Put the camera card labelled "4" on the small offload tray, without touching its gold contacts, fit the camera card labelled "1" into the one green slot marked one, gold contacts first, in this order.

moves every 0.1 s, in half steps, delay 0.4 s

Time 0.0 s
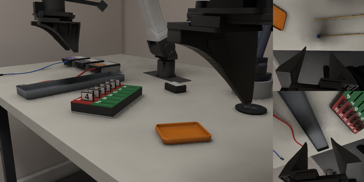C516 R455524433502600501553500415075 L534523308502600502553500415075

hold
R508498483494494505500
R521496455485482516485
R536494429476470524500
R545496410469462529488
R547502400464460532500
R552508396462458532496
R553516395462458532500
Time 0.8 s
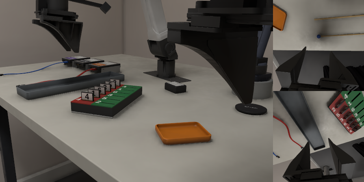C516 R458524426494599492562497422060 L534523308502600502553500415075

R551522398463460530500
R545526410467464524500
R539526425473468519500
R529518452482478513500
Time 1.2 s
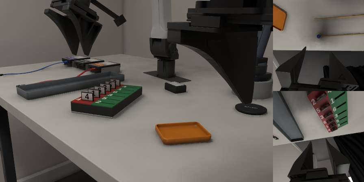C516 R467525405478590462583497444044 L534523308502600502553500415075

R516508477490490507500
hold
hold
R503500501
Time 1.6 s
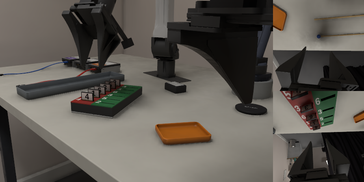C516 R474531389477578442593500463044 L534523308502600502553500415075

hold
R502498499498498501500
hold
R502498499
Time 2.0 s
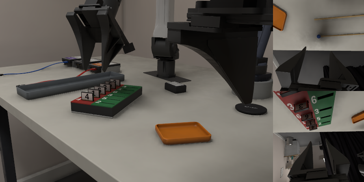C516 R475531388477577440593500464044 L534523308502600502553500415075

R494510501503500501500
R483526497507500501500
R478540495509498500500
R476544495509498500500
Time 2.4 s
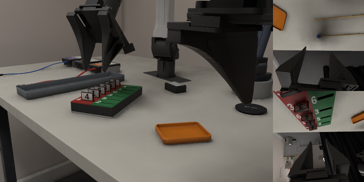C516 R475531389477576440593500464044 L534523308502600502553500415075

R481532497
R489514496503500501500
R493502494
R494502496
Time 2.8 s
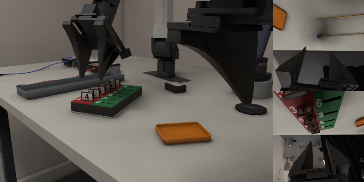C516 R472538388477580444594502465044 L534523308502600502553500415075

hold
hold
R497504499
R504512498500498500500
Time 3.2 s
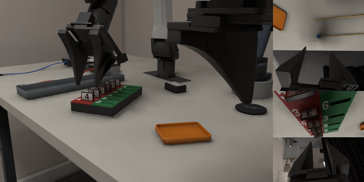C516 R471539388477580445594503465044 L534523308502600502553500415075

R508520499501496497500
R508528499
R505530498
R504526498
R504520498
hold
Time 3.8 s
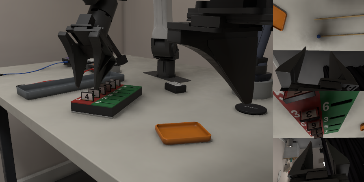C516 R472542387478581445594502466044 L534523308502600502553500415075

hold
hold
R502506499499500498481
hold
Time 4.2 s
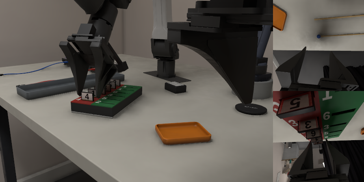C516 R472546387479581445594502466044 L534523308502600502553500415075

hold
R504506500500498500492
R504506500
hold
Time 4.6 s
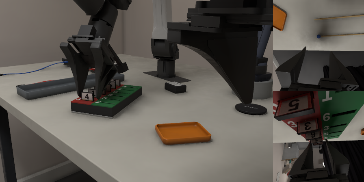C516 R472546387478580445594502466029 L534523308502600502553500415075

hold
hold
R504492498
R504478498499500498500
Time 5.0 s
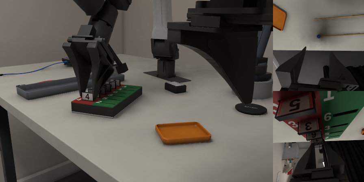C516 R472546387478580444594502466029 L534523308502600502553500415075

R504464498
R509454496498502496500
R517454490501510487500
R529462482504518474500
R542468472506526464500
R554476465508536455500
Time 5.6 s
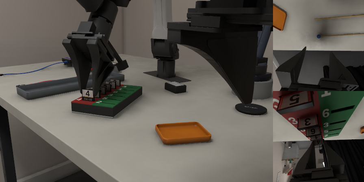C516 R472542387479580444594501466029 L534523308502600502553500415075

R563482460510542449500
R565486460515546450500
R565492460517548451500
R563496460521548453500
